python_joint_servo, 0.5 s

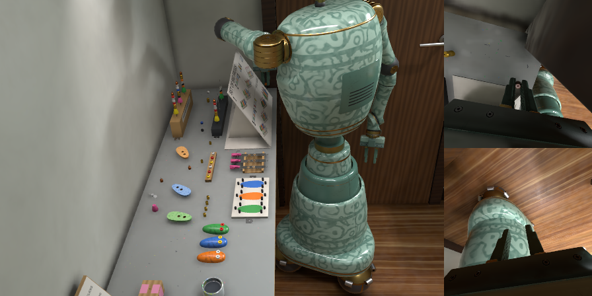R joints 6 36 -79 45 -81 27 -156, 52 -325 470, -23 30 -93, -80 -60 1, 30. L joints 99 1 -122 83 116 -69 60, 454 -12 864, 0 0 -100, -61 -79 -1, 11. Torso joints 340. Base. Camera -1175 1123 1866, 73 -38 -56, -53 -84 -11
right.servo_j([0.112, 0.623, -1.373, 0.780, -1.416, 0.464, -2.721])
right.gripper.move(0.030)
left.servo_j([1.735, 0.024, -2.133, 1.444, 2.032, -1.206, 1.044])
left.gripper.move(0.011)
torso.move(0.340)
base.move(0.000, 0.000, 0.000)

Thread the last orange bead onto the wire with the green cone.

right.servo_j([0.111, 0.619, -1.370, 0.774, -1.413, 0.466, -2.728])
left.servo_j([1.973, 0.090, -2.021, 1.553, 2.284, -1.393, 1.071])
left.gripper.move(0.000)
